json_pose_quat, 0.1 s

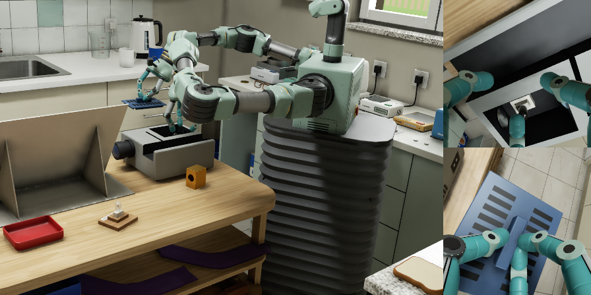R 660 124 171, 35 45 -82, 79 -62 0, 7, tips 0 -18 145, 6 5 144, -6 6 143. L 435 279 145, -1 0 -100, 45 89 -1, 55, tips 0 35 147, 31 -18 146, -31 -18 146. Base. Camera -273 1824 703, 32 -88 -35, -93 -36 6
{"right": {"position": [0.660, 0.124, 0.171], "rotation": [0.132, -0.858, -0.416, -0.270], "gripper": 0.007, "thumb": [0.000, -0.018, 0.145], "index": [0.006, 0.005, 0.144], "middle": [-0.006, 0.006, 0.143]}, "left": {"position": [0.435, 0.279, 0.145], "rotation": [0.005, -0.231, -0.973, 0.002], "gripper": 0.055, "thumb": [0.000, 0.035, 0.147], "index": [0.031, -0.018, 0.146], "middle": [-0.031, -0.018, 0.146]}, "base": [0.000, 0.000, 0.000]}

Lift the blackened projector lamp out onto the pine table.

{"right": {"gripper": 0.020, "thumb": [0.000, 0.015, 0.121], "index": [-0.008, -0.020, 0.127], "middle": [0.005, -0.018, 0.129]}, "left": {"position": [0.476, 0.231, 0.137], "rotation": [0.001, -0.254, -0.967, 0.001], "thumb": [0.000, 0.036, 0.147], "index": [0.031, -0.018, 0.147], "middle": [-0.031, -0.017, 0.147]}, "base": [0.000, 0.000, -0.001]}
